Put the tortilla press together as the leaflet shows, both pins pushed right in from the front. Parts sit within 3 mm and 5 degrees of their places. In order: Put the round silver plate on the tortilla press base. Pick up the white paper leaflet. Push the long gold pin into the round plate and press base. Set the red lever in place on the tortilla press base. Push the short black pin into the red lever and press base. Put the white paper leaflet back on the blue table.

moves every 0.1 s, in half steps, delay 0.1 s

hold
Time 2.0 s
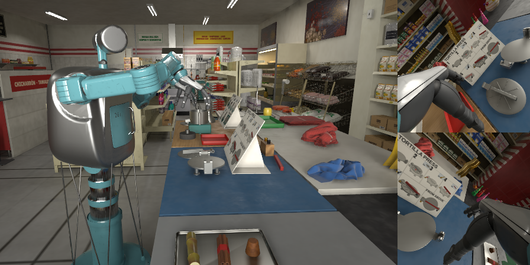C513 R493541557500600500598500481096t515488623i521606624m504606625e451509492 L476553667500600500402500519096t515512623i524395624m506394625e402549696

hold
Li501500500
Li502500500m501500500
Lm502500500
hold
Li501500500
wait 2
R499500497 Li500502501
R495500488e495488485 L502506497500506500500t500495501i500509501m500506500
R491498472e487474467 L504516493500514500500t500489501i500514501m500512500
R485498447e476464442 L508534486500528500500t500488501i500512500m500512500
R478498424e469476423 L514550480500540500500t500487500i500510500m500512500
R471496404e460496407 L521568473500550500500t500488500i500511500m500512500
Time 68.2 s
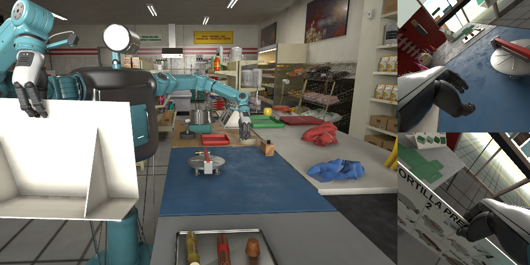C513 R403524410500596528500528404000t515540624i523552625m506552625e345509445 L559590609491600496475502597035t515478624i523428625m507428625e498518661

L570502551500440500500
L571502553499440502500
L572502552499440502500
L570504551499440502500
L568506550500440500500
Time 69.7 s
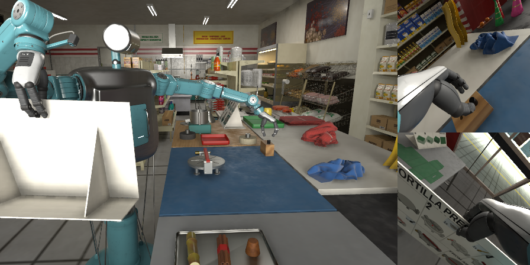C513 R403524410500596528500528404000t515540624i523552625m506552625e345509445 L600595639498599486401500514035t515478624i523428625m507428625e508529648

hold
Rt507536480i495481490 L500506500
L500512500
L500522500
L500528500
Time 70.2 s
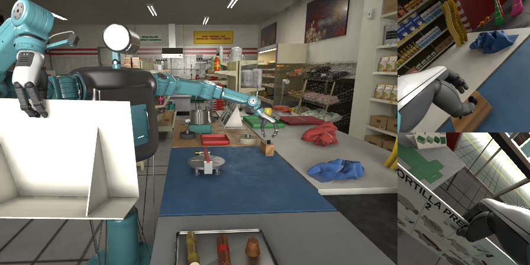C513 R403524410500596528500528404000t514540624i524552625m506552625e345509445 L600597639498599486401500514035t515478624i523428625m507428625e509530648

L502530501
L500528500
L500522500
L500514500
hold
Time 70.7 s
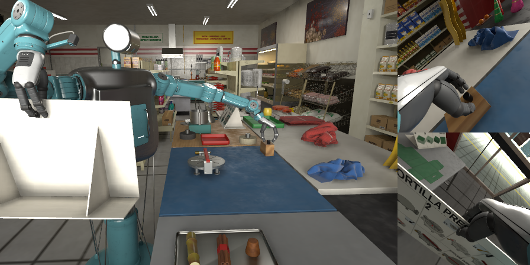C513 R403524410500596528500528404000t514540624i524552625m506552625e345509445 L600603639498599486401500515035t515478624i523428625m507428625e510534645

hold
hold
Lt500494500i501505500m500505500
L500502500t500489500i501510500m500510500
Lt500488500i500511500m500511500
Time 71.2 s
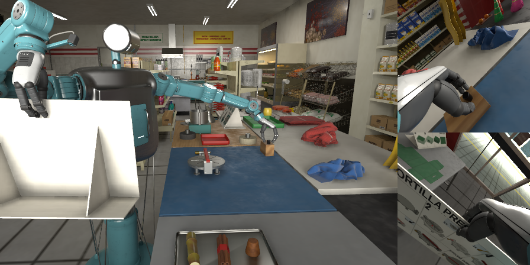C513 R403524410500596528500528404000t514540624i524552625m506552625e345509445 L600604639498599486401500515030t515475624i524431625m507431625e510534644

Li500508500
Lt500497499i499502499m500501499
Lt501492497i499503498m499503498
Lt502485495i499506498m499506497
Lt501489496i499505499m500505498
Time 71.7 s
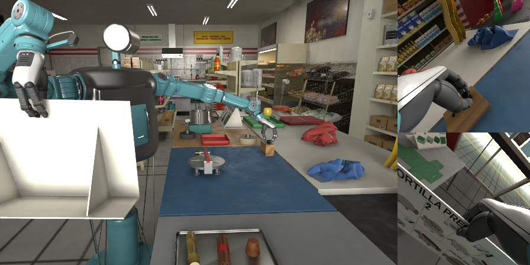C513 R403524410500596528500528404000t514540624i524552625m506552625e345509445 L600604639498599486401500515013t516466623i523439625m506438624e510534644

L500494500t500492498
L500488500i499506498m500505498
L501476503
L499466502t501491497
L500456500
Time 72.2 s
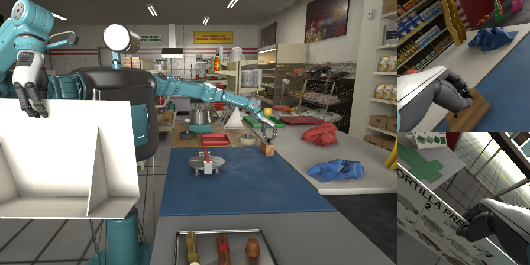C513 R403524410500596528500528404000t514540624i524552625m506552625e345509445 L600601639498599486401500514012t515466624i524440625m506439624e510533645

L500452500t501488496m500506498
L500454500t501486496i499507498m500507498
L500460500t501485495m500508498
L500472500m499508497
L500482500t501485495i498508498
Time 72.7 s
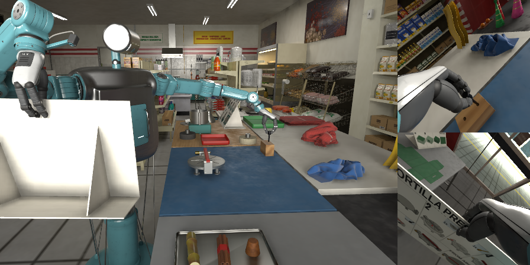C513 R403524410500596528500528404000t514540624i524552625m506552625e345509445 L600589639498599486401500514011t515465624i524440625m507439625e508527650

L500492500
hold
hold
L497500498501506503500
L491500492501514505500
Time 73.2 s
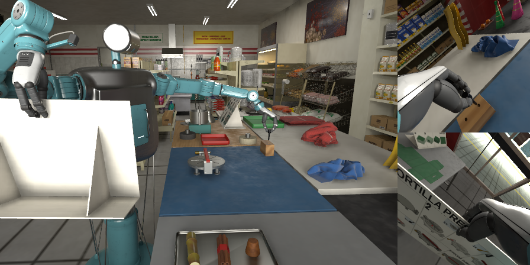C513 R403524410500596528500528404000t514540624i524552625m506552625e345509445 L600588639498599486401500515011t515465624i523440625m506440625e508526650

L481498482500526512500
L470498475501536517500
L459498467504544521500
L453498458506552525500
L444498453508556526500
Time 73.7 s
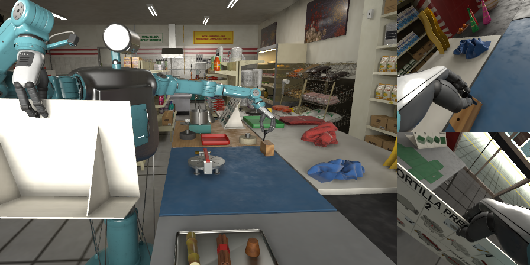C513 R403524410500596528500528404000t514540624i524552625m506552625e345509445 L592588633481598492411486543011t515465624i523440625m506440625e510527646

L440498448510556527500
L436500448514554524500
L433500444515554523500e506490494
L430500442517556522500
L429500439518556520500
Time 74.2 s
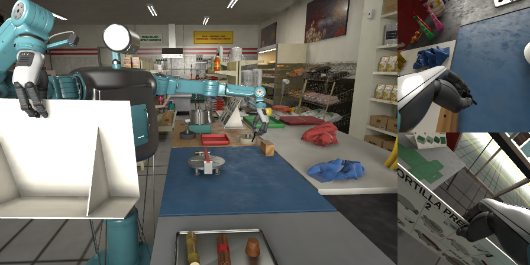C513 R403524410500596528500528404000t514540624i524552625m506552625e345509445 L575587621462591517447464577011t515465624i523440625m506440625e513527641

L427502438519554518500
L425502439520554517500
Rt508536480i494480490 L423502438524556514500
L421502437526556511500
L419504436525554508500
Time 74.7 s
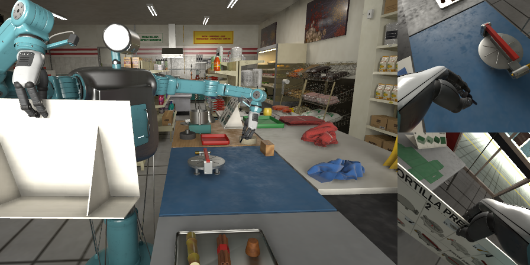C513 R403524410500596528500528404000t514540624i524551625m506552625e345509445 L556587606468579553495443582011t515465624i524440625m506440625e514526639

L418504438524554507500e512504472
L418506438525554505500e515502463
L418506438527554502500
L416506438526554499500
L416506438525554496500
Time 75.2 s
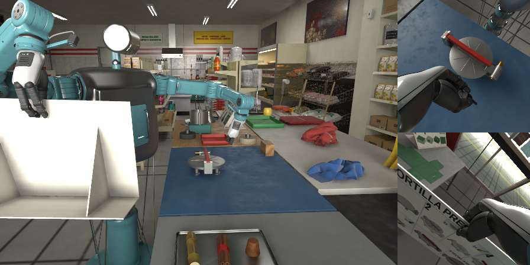C513 R403524410500596528500528404000t514540624i524551625m506552625e346509445 L536588591500562579534426558011t515465624i524440625m506440625e517528631

L416508441525554494500
L416508441524554491500e514502410
L416510441522554490500i499509496e512484393
L416510441522554487500e505474378
L417514444521554484500e493472363
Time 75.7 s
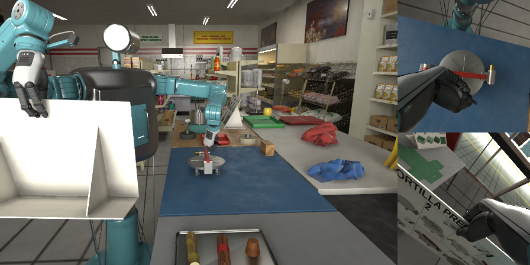C513 R403524410500596528500528404000t514540624i524551625m506552625e346509445 L515589575545542579547414519010t515465624i524441625m506440625e521529609

L419514445519554483500e477470354
L421516449516554481500e457478349
L423518450514554480500e442498359
L426520449512554479500e428522371
L429526451511552478500
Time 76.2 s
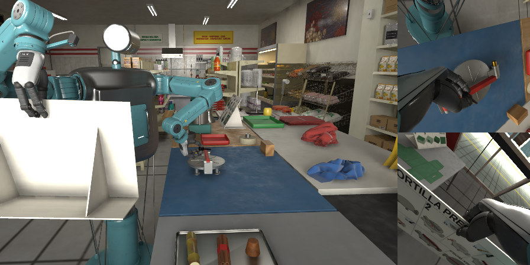C513 R403524410500596528500528404000t514540624i524551625m506552625e346509445 L496593560584519551531406484010t515465624i524441624m506440625e513524571

L437532453508548479500
L447538457504542481500e430566442
L463538464503530488500e449570472
L478536475501518491500e465554489
L490528485e480532495
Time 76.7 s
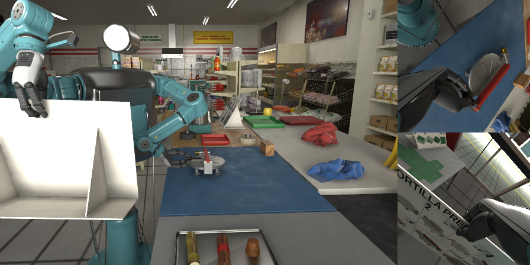C513 R403524410500596528500528404000t514540624i524551625m506552625e346509445 L483601548598502518507404472010t515465624i524441624m506440625e494539551

L497518494500504500500e492520502
L501510498e499508502
hold
Ri495480489
hold
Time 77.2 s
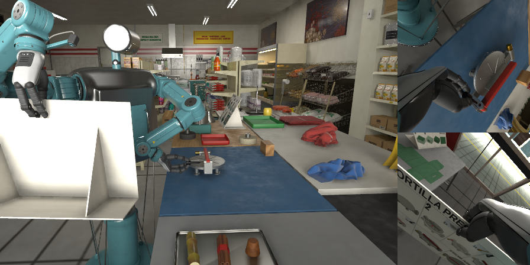C513 R403524410500596528500528404000t514540624i524551625m506552625e346509445 L483604546599501516505404471010t515465624i524441624m506440625e491543551

hold
hold
L506500501
L510500503501502498500
L514500504
